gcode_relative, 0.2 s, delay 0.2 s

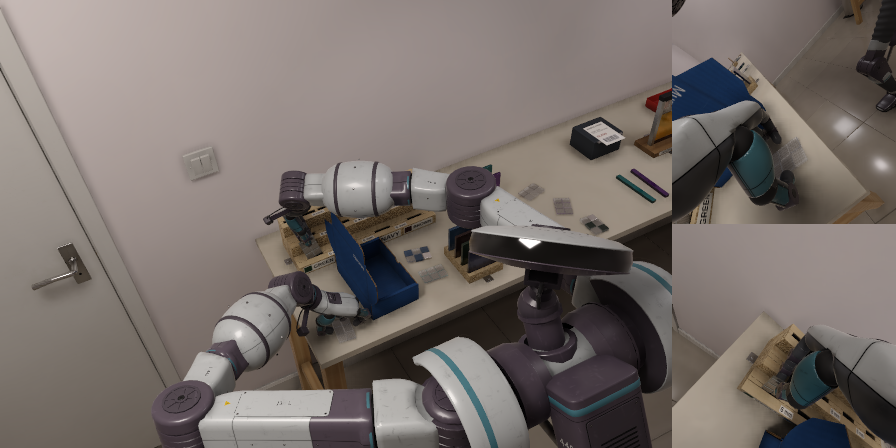R 889 201 105, -20 -19 -96, 98 1 -20, 1, tips 22 44 153, 29 66 155, 6 66 154. L 609 218 14, 18 -2 -98, 14 99 0, 32, tips 24 -22 137, 24 -94 138, 9 -54 93. Base. Camera -408 534 1361, 70 -23 -67, -41 -91 -11

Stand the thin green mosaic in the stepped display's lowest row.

T1 G91 G1 X-1.8 Y-3.6 Z-3.7 A2.5 B0.0 C-0.7 S0.0
T1 M100 (middle) -0.9 -0.1 1.1
